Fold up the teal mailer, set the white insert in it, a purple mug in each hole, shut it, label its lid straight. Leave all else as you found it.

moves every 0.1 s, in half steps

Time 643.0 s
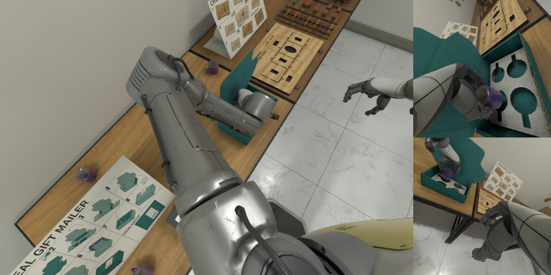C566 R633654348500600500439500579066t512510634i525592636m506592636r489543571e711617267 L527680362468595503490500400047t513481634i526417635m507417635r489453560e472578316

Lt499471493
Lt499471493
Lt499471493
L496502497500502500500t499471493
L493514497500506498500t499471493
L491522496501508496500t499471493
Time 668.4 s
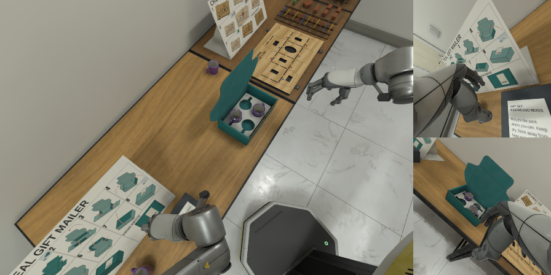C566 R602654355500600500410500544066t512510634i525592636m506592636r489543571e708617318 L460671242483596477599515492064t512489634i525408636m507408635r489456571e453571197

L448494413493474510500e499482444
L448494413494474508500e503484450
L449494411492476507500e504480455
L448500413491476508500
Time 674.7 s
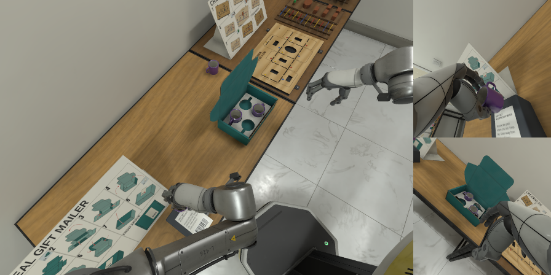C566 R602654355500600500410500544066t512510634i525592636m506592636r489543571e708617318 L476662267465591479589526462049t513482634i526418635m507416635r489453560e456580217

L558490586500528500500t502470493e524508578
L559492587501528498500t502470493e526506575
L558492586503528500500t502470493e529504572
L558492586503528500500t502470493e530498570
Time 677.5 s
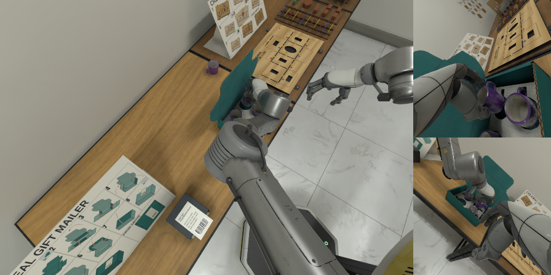C566 R602654355500600500410500544066t512510634i525592636m506592636r489543571e708617318 L541680380467591524499526403049t513482634i526417635m507416636r489453560e512594281

Lt502470493
Lt502470493
L495506496498500499500t502470493
L494518495497502498500t502470493
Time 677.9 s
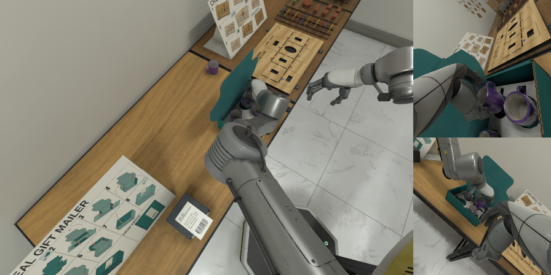C566 R602654355500600500410500544066t512510634i525592636m506592636r489543571e708617318 L541681380468592524499525403049t513482634i526417635m507416636r489453560e512594281

L495522494497502498500t502470493
L499522494t502470493
L500522497t502470493
L500520497t502470493
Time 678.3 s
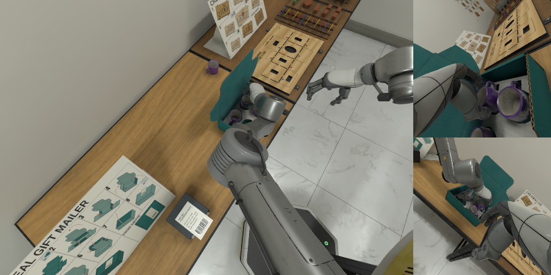C566 R602654355500600500410500544066t512510634i525592636m506592636r489543571e708617318 L540687379469592523498524403049t513482634i526418635m507416636r489453560e513598280

L500522497t502470493
L504524495t502470493i498513498e520520500
L502516497t502470493
Lt502470493
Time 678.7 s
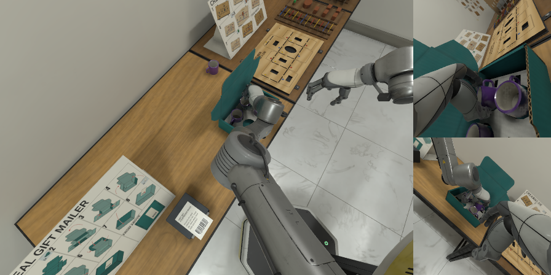C566 R602654355500600500410500544066t512510634i525592636m506592636r489543571e708617318 L540690379469592523499524403049t513482634i525418635m507416636r489453560e515601279

Lt502470493
Lt502470493
L505502496499502502500t502470493
L509498494504500505500t502470493
L516496492507500508500t502470493
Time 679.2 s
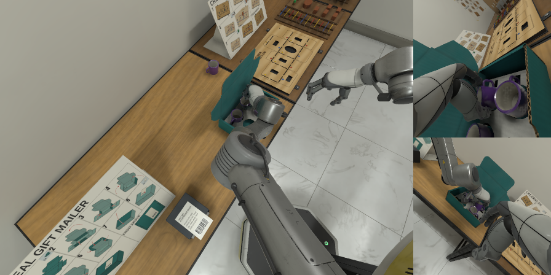C566 R602654355500600500410500544066t512510634i525592636m506592636r489543571e708617318 L540689379468591524498525403048t513482634i525418635m507416636r489453560e516601279

L516498492507500508500t502470493
L510502493507500508500t502470493
L504504495t501470493
L502510497t501470493
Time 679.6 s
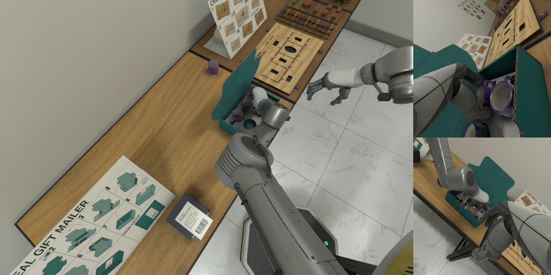C566 R602654355500600500410500544066t512510634i525592636m506592636r489543571e708617318 L542690379463589528497529404048t513482634i525418635m507416635r489453560e517604279

L502512497t501470493
L501512496t501471493
L500514497t501471493
Lt501471493
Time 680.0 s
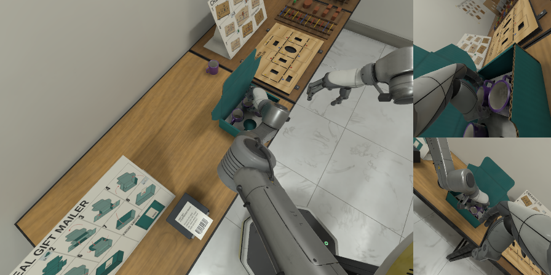C566 R602654355500600500410500544066t512510634i525592636m506592636r489543571e708617318 L543691379463588528496529404048t513481634i525418635m507416635r489453560e519605279

Lt501471493
Lt502471494m499516496
L500512497t502471493
L501506498499498502500t502471493
L503500500496496505500t502471493
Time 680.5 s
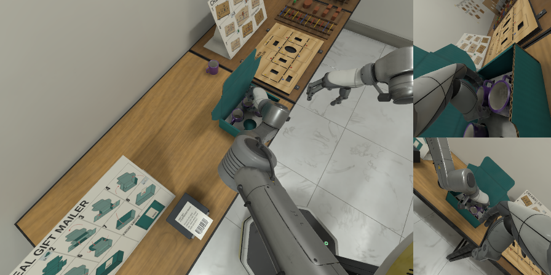C566 R602654355500600500410500544066t512510634i525592636m506592636r489543571e708617318 L543691379462588527496528404048t513481634i525417635m507416635r489453560e519605279

L503492500494494505500t502471493
L503484500494494505500t502471493
L504478501494496508500t502471493
L504478498494496508500t502471493
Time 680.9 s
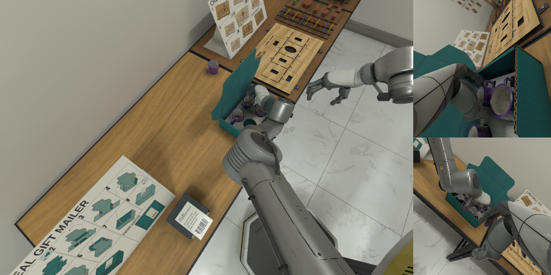C566 R602654355500600500410500544066t512510634i525592636m506592636r489543571e708617318 L543689380457588521499522403048t513482634i525418635m507416635r489453560e522602281

L504484498494494508500t502471493e521500506
L504490501494496505500t502471493e523510502
L503500500495498504500t502471493e520518497
L501508498t502471493e516522492
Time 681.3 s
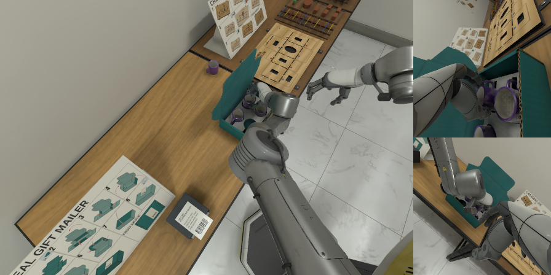C566 R602654355500600500410500544066t512510634i525592636m506592636r489543571e708617318 L544688380452587515501518402048t513482634i525418635m507416635r489453560e525603282

L500512497t502471493e514526491
L501512496t502471493e513526490
L501512496t502471493e514526491
L500510497t502471493e514522491
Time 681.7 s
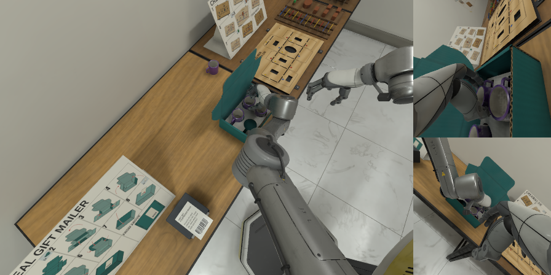C566 R602654355500600500410500544066t512510634i525592636m506592636r489543571e708617318 L544691380452586515501517402048t513482634i525418635m507416635r489453560e527608280

L500506497t502471493
Lt502471493
Lt502471493
Lt502471493
Lt501478495i499510498m500512497
Lt500492499i500503499m500504499
Lt500501500i500499500m500499500
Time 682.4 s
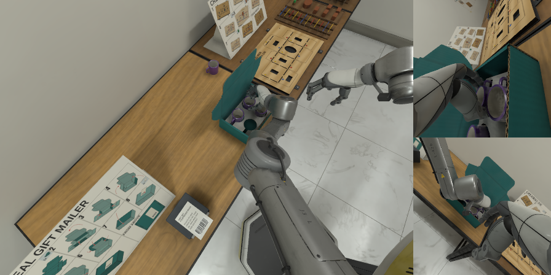C566 R602654355500600500410500544066t512510634i525592636m506592636r489543571e708617318 L544692380452586515501518402049t513482634i525417635m506415635r489453560e528610279

hold
L498498496i500499500
Lt500501500m500499500
Lt500503500i500497500m500497500
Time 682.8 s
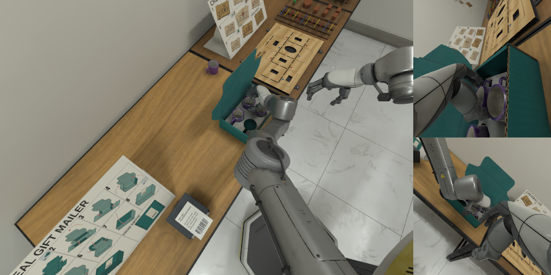C566 R602654355500600500410500544066t512510634i525592636m506592636r489543571e708617318 L544692380452586515501518402053t513484634i525415635m506413635r489453560e528610279

Lt499506500i500494500m500494500r500501503
Lt499504500i500495500m500496500r500501506
Li500499500m500499500r500501506
Lm500502500r500501506
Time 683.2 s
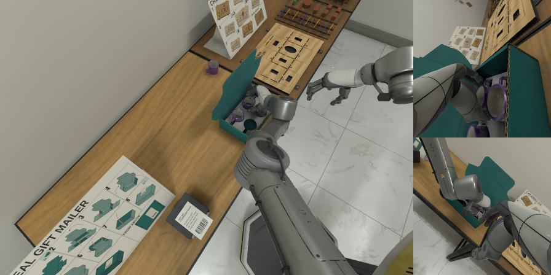C566 R602654355500600500410500544066t512510634i525592636m506592636r489543571e708617318 L544692380452586515501518402062t512488634i525410635m507409635r489455565e528610279

Lr500501505
Lr500501504
Lr500501502
L500494497
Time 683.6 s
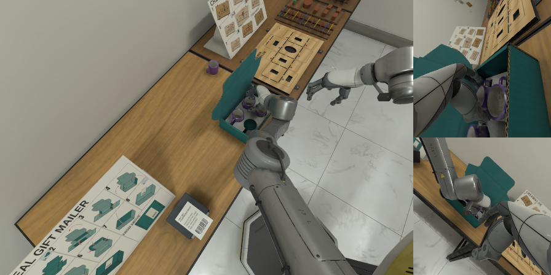C566 R602654355500600500410500544066t512510634i525592636m506592636r489543571e708617318 L544692380452586515501518402061t512488634i525411635m507410635r489456571e528610279

L500476497e491498498
L498454496t500499500e476492499
L496434492
L492424484500500497500
